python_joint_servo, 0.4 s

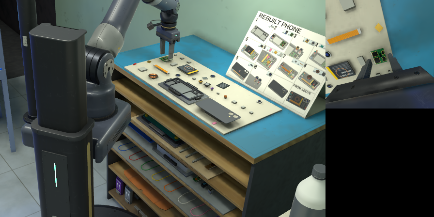R joints 9 58 58 0 64 26, 635 -90 39, 0 0 -100, 58 82 0, 49. Torso joints 512. Base. Camera -1205 -588 879, 83 23 -51, 29 -95 6
arm.servo_j([0.157, 1.007, 1.017, 0.004, 1.116, 0.459])
arm.gripper.move(0.049)
torso.move(0.512)
base.move(0.000, 0.000, 0.000)

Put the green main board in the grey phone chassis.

arm.servo_j([0.158, 1.020, 1.036, 0.004, 1.086, 0.458])
